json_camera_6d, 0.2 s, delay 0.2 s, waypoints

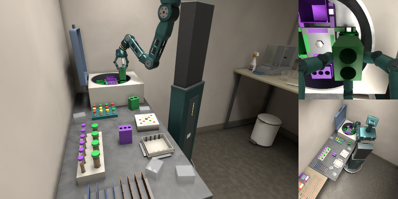R -227 -263 1358, -3 91 42, 98 11 -17, 54, tips 0 -36 152, 31 18 152, -30 17 152. Base. Camera 610, 3 -91 -42
{"arm": {"position": [-0.227, -0.263, 1.358], "rotation": [0.203, -0.401, 0.893, 0.979, 0.112, -0.172], "gripper": 0.054, "thumb": [0.000, -0.036, 0.152], "index": [0.031, 0.018, 0.152], "middle": [-0.030, 0.017, 0.152]}, "base": [0.000, 0.000, 0.000]}

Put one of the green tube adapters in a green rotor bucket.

{"arm": {"position": [-0.226, -0.252, 1.362], "rotation": [0.203, -0.401, 0.893, 0.979, 0.112, -0.172], "gripper": 0.040, "thumb": [0.000, -0.024, 0.149], "index": [0.015, 0.006, 0.146], "middle": [-0.016, 0.008, 0.147]}, "base": [0.000, 0.000, -0.001]}
